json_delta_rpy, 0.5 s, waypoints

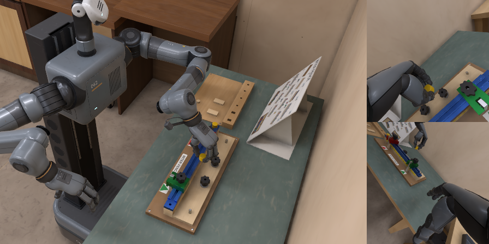R 338 -421 182, 0 -1 -100, 91 42 0, 96, tips 17 -13 122, 29 106 123, 6 107 125, -18 107 121. L 581 -49 167, 0 1 -100, -100 3 0, 15, tips 17 -31 123, 25 -63 124, 6 -64 124, -14 -43 56. Camera 907 -858 1179, -32 64 -70, 86 50 6

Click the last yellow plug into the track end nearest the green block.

{"right": {"position": {"x": 0.2, "y": 0.0, "z": 0.4}, "rotation": {"roll": 0.1, "pitch": 0.0, "yaw": 0.1}, "thumb": {"thumb_x": -0.1, "thumb_y": 0.1, "thumb_z": 0.0}, "index": {"index_x": 0.0, "index_y": -0.1, "index_z": 0.0}, "middle": {"middle_x": 0.0, "middle_y": -0.1, "middle_z": 0.0}, "ring": {"ring_x": 0.0, "ring_y": -0.1, "ring_z": 0.0}}, "left": {"position": {"x": -19.5, "y": -120.7, "z": -11.5}, "rotation": {"roll": -0.5, "pitch": -0.4, "yaw": -6.7}, "grip": 0.00, "thumb": {"thumb_x": 0.9, "thumb_y": -16.0, "thumb_z": -4.9}, "index": {"index_x": -1.0, "index_y": 8.0, "index_z": -3.0}, "middle": {"middle_x": 0.0, "middle_y": 9.0, "middle_z": -4.0}, "ring": {"ring_x": 0.1, "ring_y": -0.1, "ring_z": 0.0}}}
